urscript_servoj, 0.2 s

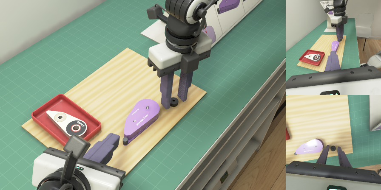R joints 109 56 -112 115 -83 80 -80, 409 -252 23, 0 0 -100, -69 -73 0, 36. L joints 79 36 -84 89 -48 49 -62, 490 -44 97, -6 -87 -49, -100 7 0, 0. Torso joints 302. Base. Camera 346 326 652, 16 -66 -73, -97 -26 3
servoj([1.9026, 0.9811, -1.9559, 2.0154, -1.4482, 1.3984, -1.3941]) # right
rq_move(183) # right
servoj([1.3802, 0.6249, -1.4655, 1.5487, -0.8443, 0.8546, -1.0825]) # left
rq_move(255) # left
set_torso([0.302])
set_base([0.000, 0.000, 0.0000])

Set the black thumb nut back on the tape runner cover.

servoj([1.8958, 0.9815, -1.9580, 2.0159, -1.4547, 1.3923, -1.3927]) # right
set_base([0.000, 0.000, -0.0002])
